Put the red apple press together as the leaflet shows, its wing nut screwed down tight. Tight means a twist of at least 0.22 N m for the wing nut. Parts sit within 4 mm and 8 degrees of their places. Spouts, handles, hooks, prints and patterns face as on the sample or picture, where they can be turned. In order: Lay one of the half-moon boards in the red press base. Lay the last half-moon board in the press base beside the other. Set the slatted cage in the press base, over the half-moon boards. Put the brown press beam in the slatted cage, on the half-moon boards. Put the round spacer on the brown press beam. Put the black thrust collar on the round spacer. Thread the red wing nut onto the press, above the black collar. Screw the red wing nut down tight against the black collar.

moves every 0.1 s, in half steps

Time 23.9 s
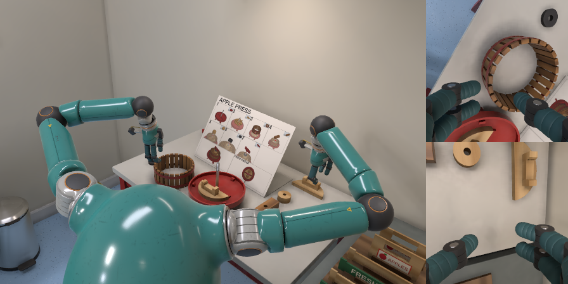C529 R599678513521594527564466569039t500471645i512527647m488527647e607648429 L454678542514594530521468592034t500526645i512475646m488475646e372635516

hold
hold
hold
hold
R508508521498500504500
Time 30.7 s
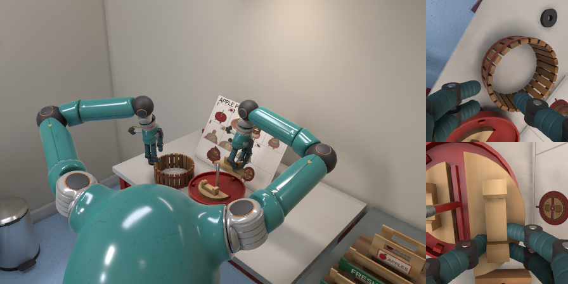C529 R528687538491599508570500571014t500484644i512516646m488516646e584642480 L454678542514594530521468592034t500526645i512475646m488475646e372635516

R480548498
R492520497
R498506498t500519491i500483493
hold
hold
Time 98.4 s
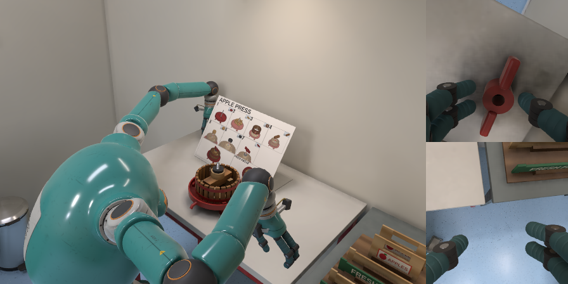C529 R548678420531595501566479428060t500461645i512537646m488538646e496629353 L501716660500600500536500593043t500531646i512470647m488470647e445650611

hold
hold
Lt500496500i500505500m500505500
Lt500488500i500513500m500513500
L500500500t500488500
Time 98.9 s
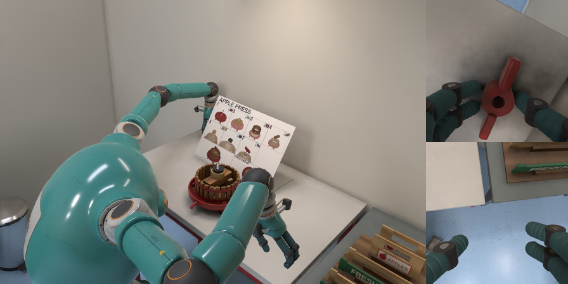C529 R548678420531595501566479428060t500461645i512537646m488538646e496629353 L502716660500600500537500593030t500524646i512477647m488477647e445650611

Lt500494499i500505499m500505499
Lt500488495i500508496m500508496
Lt500486494i500510496m500509496
Lt500484493i500513495m500511496
Lt500482492i500515494m500513495
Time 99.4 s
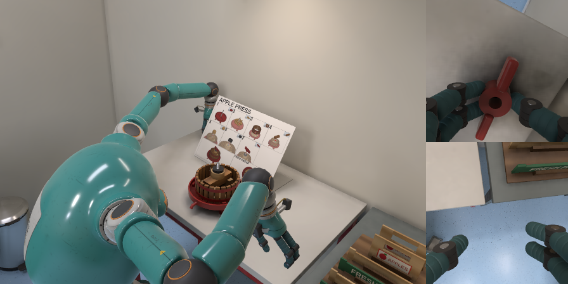C529 R548678420531595501566479428060t500461645i512537646m488538646e496629353 L502716660500600500537500593022t500519644i512480646m488482646e445650611

Lt500481492i500516494m500514495
Lt500480492i500518494m500516495
hold
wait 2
L491478495
L481456487
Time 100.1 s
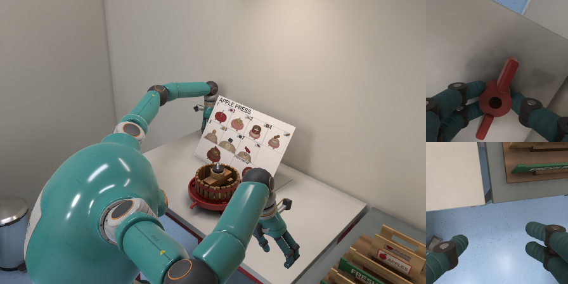C529 R548678420531595501566479428060t500461645i512537646m488538646e496630353 L500713659500600500537500593021t500519645i512481646m488482646e444649611

L461438471
L443430456t500481492i500516494m500514495
L431430443500496500500
L431434431498490499500
L437440422498482499500
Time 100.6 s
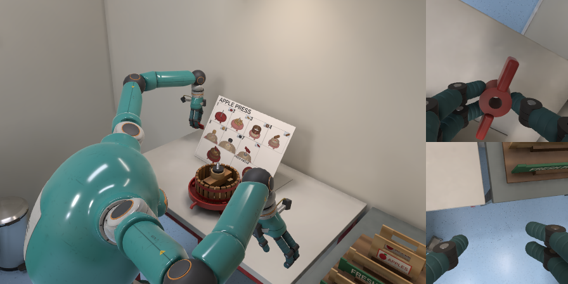C529 R548678420531595501566479428060t500461645i512537646m488538646e496629353 L485696645501600501532499595021t500519645i512481646m488482646e421637610

L446442415500478500500
L455444407497474501500e429486479
L462448404497472501500t500482492i500515494m500513495e442490479
L475450399497470501500e454490481
L485452395497470501500e469492487
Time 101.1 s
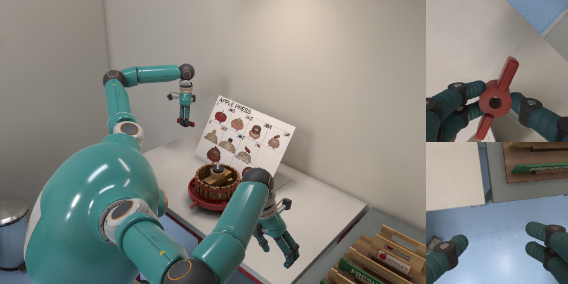C529 R548677420531595501566479428060t500461645i512537646m488538646e496630353 L474682619500600501507499600021t500519644i512481646m488482646e402632604

L497454390498468499500i500516494e486496493
L506458389498466499500e504500501
L516462391497466501500
L527466391497468501500
L535470391498466499500
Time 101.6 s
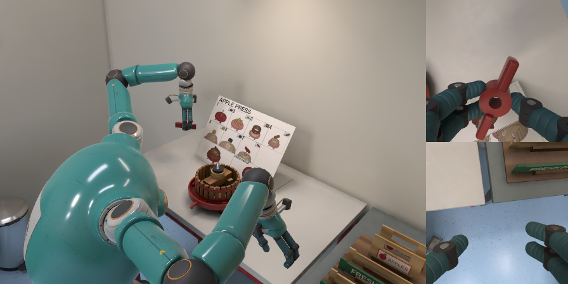C529 R548678420531595501566479428060t500461645i512537646m488538646e496629353 L477672590500600501477500597021t500519644i512481646m488482646e405631605

L541472392500466500500
L547476394498468499500
L554480396498468499500
L560484398498468499500
L563488402498470499500e636502487
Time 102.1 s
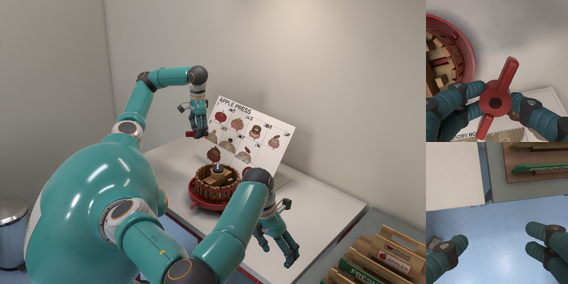C529 R548678420531595501566479428060t500461645i512537646m488538646e496629353 L491666562500600500450500586021t500519644i512481646m488482646e435634609

L566494405500470500500
L567500409500472500500
L567508416498476499500
L562512429498480499500
L545514452498486499500
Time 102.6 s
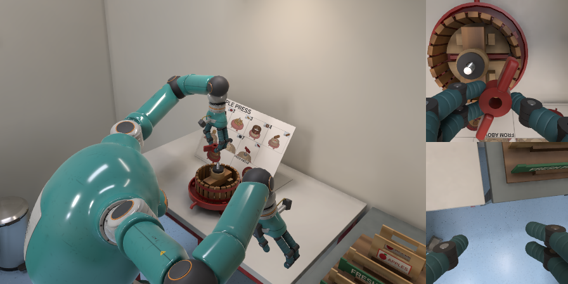C529 R548678420531595501566479428060t500461645i512537646m488538646e496630353 L508668540499600500432499573021t500519644i512481646m488482646e467634599

L527510472
L513504488501498498500
L503500497
hold
L497500501498500499500
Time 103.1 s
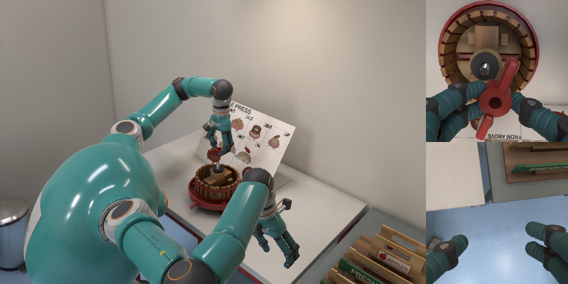C529 R548678420531595501566479428060t500461645i512537646m488538646e496630353 L511669537500600501430500572021t500519644i512481646m488482646e472634596

hold
L500498500
L501498498
L500504483498500499500
L496510469497500497500
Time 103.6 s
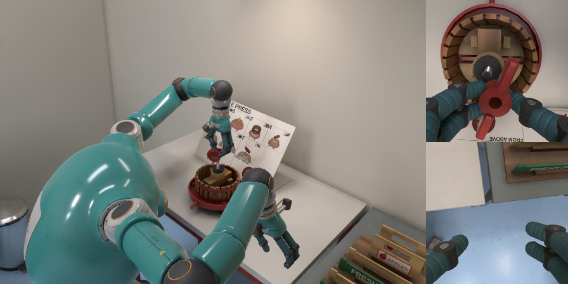C529 R548678420531595501566479428060t500461645i512537646m488538646e496630353 L510670535501600499430501572021t500519644i512481646m488482646e472635596

L496514471497500497500e506496494
L499518480
L499518491
L499516497
L499512502
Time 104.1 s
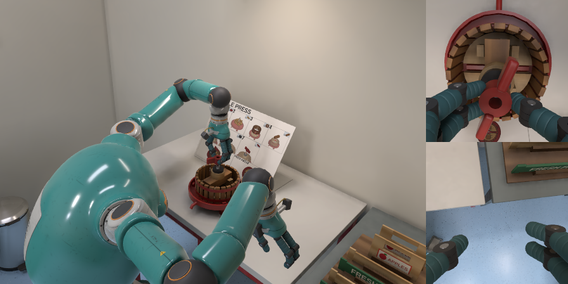C529 R548678420531595501566479428060t500461645i512537646m488538646e496630353 L510675531502600498430503572021t500519644i512481646m488482646e473635596

L500510500
L500506500
hold
hold
L500508500
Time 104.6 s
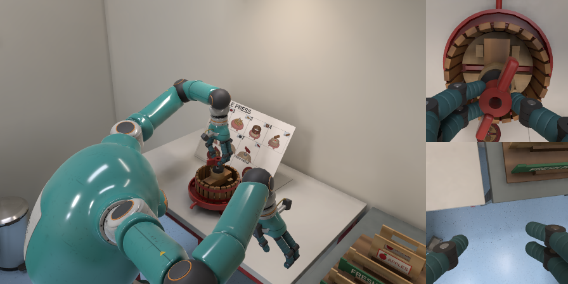C529 R548678420531595501566479428060t500461645i512537646m488538646e496630353 L510676532502600498430503572021t500519644i512481646m488482646e473636596

L500516500
L500518500
L500514500500504500500
L500508500500520500500
L500502500500544500500
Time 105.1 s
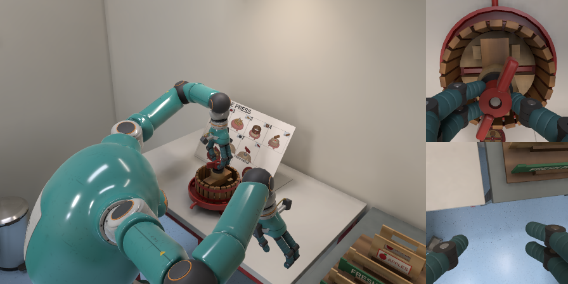C529 R548678420531595501566479428060t500461645i512537646m488538646e496630353 L510679532502600498438503579021t500519644i512481646m488482646e474638597

L500502500500574500500
L500502500500598500500
L501502498499610502500e513516494
L501502498499614502500t500482493i500517494m500514495e510512495
L501502498500614500500e506498494
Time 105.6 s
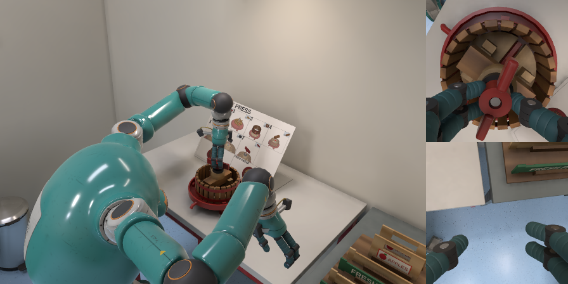C529 R548678420531595501566479428060t500461645i512537646m488538646e496630353 L511679531499600496527504596021t500519644i512481646m488482646e476642596

L501502498500612500500e504492495
L501502498502612501500e504490495
L499502497502612501500
L499502497499614502500e503492497
L499502497499614502500e501490496
